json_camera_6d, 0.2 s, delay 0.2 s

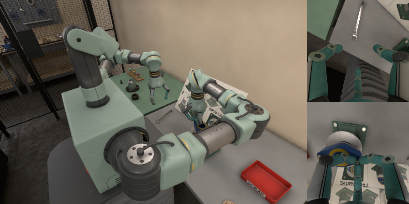R 219 98 874, 10 82 56, -15 -55 82, 9, tips 0 -13 132, 10 6 132, -11 6 132. L 25 -22 1016, 10 82 56, 99 -12 -1, 81, tips 0 49 147, 42 -24 147, -42 -24 147. Base. Camera 758, -10 -82 -57
{"right": {"position": [0.219, 0.098, 0.874], "rotation": [-0.984, 0.168, -0.067, -0.149, -0.547, 0.824], "gripper": 0.009, "thumb": [0.000, -0.013, 0.132], "index": [0.010, 0.006, 0.132], "middle": [-0.011, 0.006, 0.132]}, "left": {"position": [0.025, -0.022, 1.016], "rotation": [-0.059, -0.562, 0.825, 0.993, -0.119, -0.010], "gripper": 0.081, "thumb": [0.000, 0.049, 0.147], "index": [0.042, -0.024, 0.147], "middle": [-0.042, -0.024, 0.147]}, "base": [0.000, 0.000, 0.000]}

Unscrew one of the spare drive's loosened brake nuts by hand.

{"right": {"position": [0.219, 0.097, 0.873], "rotation": [-0.748, 0.439, -0.498, -0.655, -0.370, 0.658], "gripper": 0.000, "thumb": [0.000, -0.006, 0.128], "index": [0.003, 0.001, 0.126], "middle": [-0.003, 0.002, 0.126]}, "left": {"position": [0.025, -0.022, 1.016], "rotation": [-0.059, -0.562, 0.825, 0.993, -0.119, -0.010], "gripper": 0.081, "thumb": [0.000, 0.049, 0.147], "index": [0.042, -0.024, 0.147], "middle": [-0.042, -0.024, 0.147]}, "base": [0.000, 0.000, 0.000]}
